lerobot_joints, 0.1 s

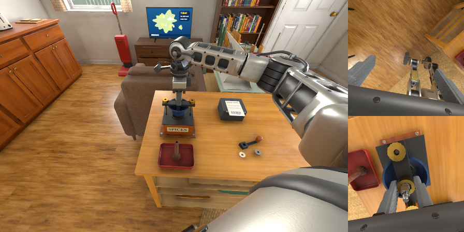R joints 75 45 -74 84 -101 94 -23, 508 -258 183, 0 0 -100, 87 -49 0, 29. L joints -25 136 38 94 131 -90 30, 417 288 426, 0 0 -100, 0 -100 0, 110. Torso joints 453. Base. Head -27 46. Camera 112 -36 547, 62 -31 -72, -45 -89 0
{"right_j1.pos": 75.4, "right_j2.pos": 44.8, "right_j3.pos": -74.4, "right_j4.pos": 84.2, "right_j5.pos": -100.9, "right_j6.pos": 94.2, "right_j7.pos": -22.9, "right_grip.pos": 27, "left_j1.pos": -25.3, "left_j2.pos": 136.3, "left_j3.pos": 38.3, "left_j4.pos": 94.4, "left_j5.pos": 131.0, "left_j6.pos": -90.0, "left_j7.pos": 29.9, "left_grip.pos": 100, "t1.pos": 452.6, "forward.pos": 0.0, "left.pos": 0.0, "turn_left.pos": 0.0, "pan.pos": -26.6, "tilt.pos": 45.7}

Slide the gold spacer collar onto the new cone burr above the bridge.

{"right_j1.pos": 75.4, "right_j2.pos": 44.8, "right_j3.pos": -74.4, "right_j4.pos": 84.3, "right_j5.pos": -101.0, "right_j6.pos": 94.1, "right_j7.pos": -22.8, "right_grip.pos": 40, "left_j1.pos": -25.3, "left_j2.pos": 136.3, "left_j3.pos": 38.3, "left_j4.pos": 94.4, "left_j5.pos": 131.1, "left_j6.pos": -90.1, "left_j7.pos": 29.9, "left_grip.pos": 100, "t1.pos": 452.5, "forward.pos": -0.2, "left.pos": 0.0, "turn_left.pos": 0.0, "pan.pos": -26.6, "tilt.pos": 45.7}
